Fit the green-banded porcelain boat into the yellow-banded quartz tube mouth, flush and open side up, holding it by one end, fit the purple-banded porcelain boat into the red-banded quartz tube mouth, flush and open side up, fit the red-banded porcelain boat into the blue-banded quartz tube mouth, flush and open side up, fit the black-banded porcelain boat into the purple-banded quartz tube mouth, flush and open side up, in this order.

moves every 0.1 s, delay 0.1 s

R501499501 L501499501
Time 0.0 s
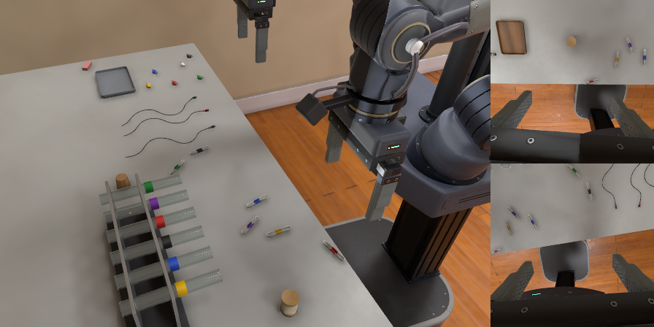C542 R502591447500600500470500595110e555520503 L536597349500600500470500595110e610521368

R499499506 L497502506500499500500
R497500515 L491507513500497501482
R493500528 L483513523499495502500
R488499540 L476518533499493503471
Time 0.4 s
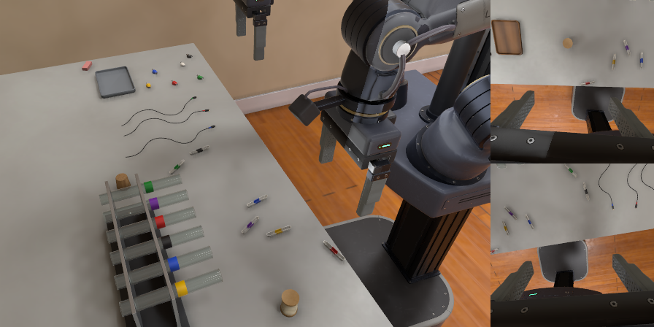C542 R501591449500600500470500595110e555520505 L534599352499600500468500595103e609521368

R486499548 L471522539499492503500
R486500550 L470523540499492503478
R486500549 L471522539498492503500
R485499550 L471523539498492503478
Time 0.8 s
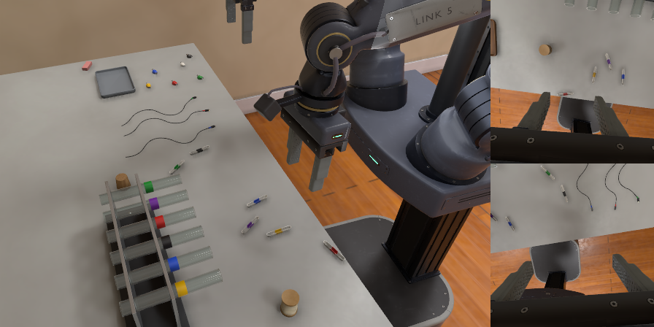C542 R494591471500600500470500595110e559520512 L520609369495600498456500590056e598522369

R485499551 L470523539499492503500
R486499550 L470522538499492503482
R487499547 L470523538499492503500
R488499543 L471523538499492503500
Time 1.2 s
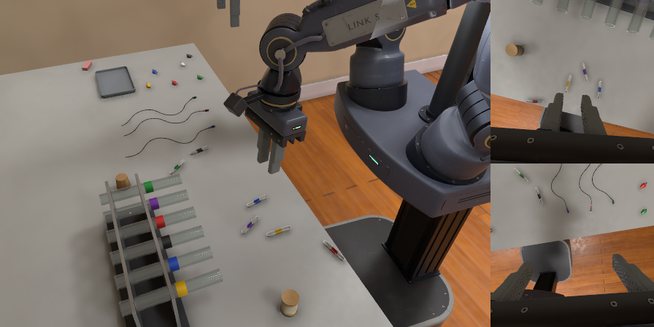C542 R488591490500600500470500595110e561520517 L509618384493600495447501585024e582525373

R490500535 L471523538498491503500
R493500525 L471523538498491503500
R497499513 L471524538498492503500
L471523537498492503500
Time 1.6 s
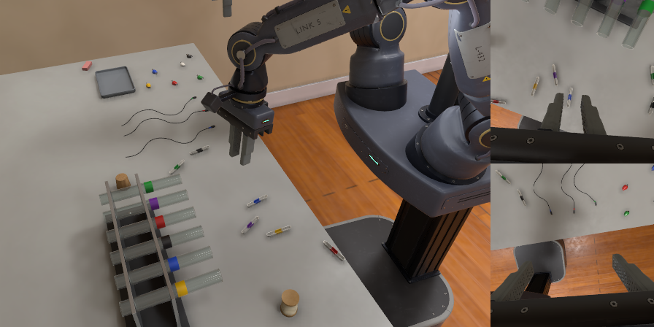C542 R483591506500600500470500595110e560521518 L494630403490599491435501576024e565531384

L471523537498492503500
R501499499 L471523537498492503500
L471523536498492503500
L471524537498492503500
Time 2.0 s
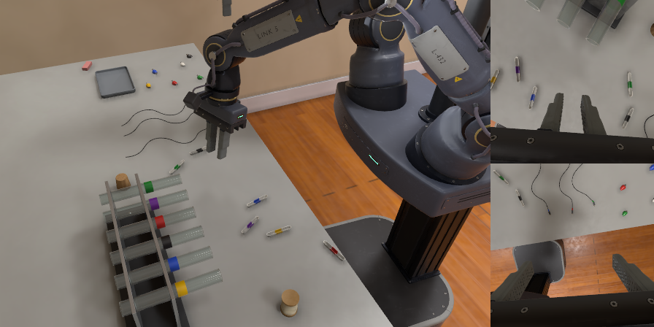C542 R483591507500600500470500595110e560521518 L482639417488598486427501568024e552541399

L471525536498492503500
L471524536498492503500
L472524535498492502500
L473523532498493502500
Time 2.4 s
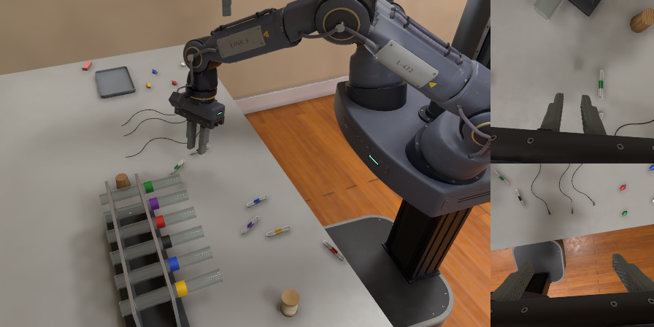C542 R483591507500600500470500595110e560521518 L468652436487597481418500557024e541558416

L479521525499494502500
L486516516499496502500
L493509507499498501500
hold
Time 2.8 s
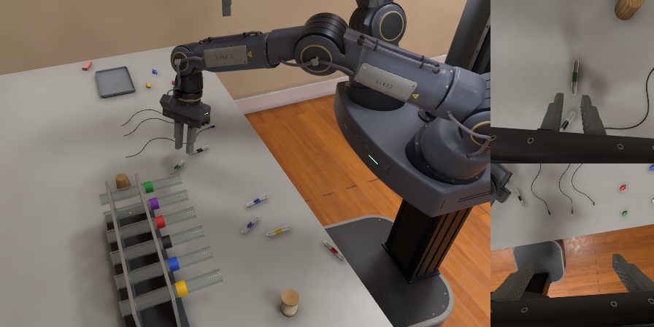C542 R483591507500600500470500595110e560521518 L459660445487597478414500551024e536580427

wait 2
L501499499
hold
R502498499
R503498499
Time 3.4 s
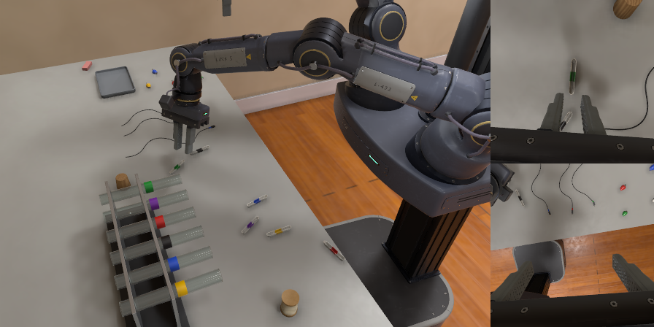C542 R483591507500600500470500595110e560521518 L459660445487597477414500551024e535582428

hold
hold
L501500499
L501505498
L500511496
